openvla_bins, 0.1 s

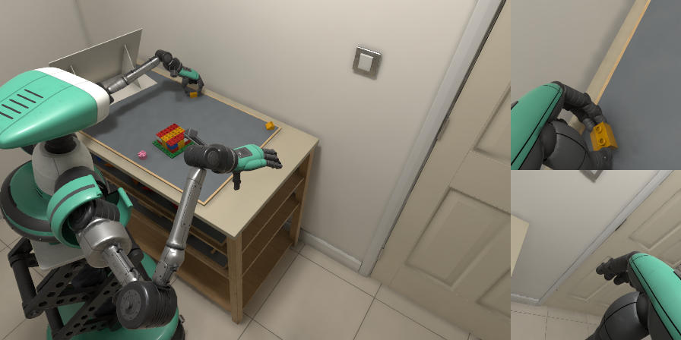R -3 8 1011, 20 55 81, 78 -59 20, 96, tips 15 -12 123, 21 106 124, 4 106 125, -13 107 122, -28 104 102. L -287 -359 1759, -2 68 73, -94 24 -25, 26, tips 15 -26 124, 24 -66 126, 6 -68 125, -10 -40 62, -21 -40 56. Base. Camera 1071, 2 -69 -73

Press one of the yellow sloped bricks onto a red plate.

128 128 128 128 128 128 255 128 128 128 128 128 128 128 128 128 128 128 128 128 128 128 128 124 123 128 129 129 30 128 128 128 128 128 128 128 128 128 128 128 127 128 128 127 128 128 128
